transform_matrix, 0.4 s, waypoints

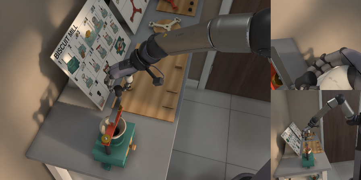R 444 -500 234, 12 -7 -99, 88 -46 14, 20, tips 13 21 104, 20 54 105, 5 54 105, -9 36 47. Base. Camera 668 -31 893, -32 -52 -79, -85 53 -1
matrix: 0.464 0.877 0.123 0.444 0.886 -0.459 -0.072 -0.500 -0.007 0.143 -0.990 0.234; gripper: 0.020; thumb: 0.013 0.021 0.104; index: 0.020 0.054 0.105; middle: 0.005 0.054 0.105; ring: -0.009 0.036 0.047
base: 0.000 0.000 0.000

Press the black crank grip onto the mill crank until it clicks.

matrix: 0.464 0.878 0.116 0.444 0.886 -0.458 -0.080 -0.499 -0.017 0.140 -0.990 0.224; gripper: 0.006; thumb: 0.014 0.035 0.101; index: 0.019 0.047 0.103; middle: 0.005 0.048 0.102
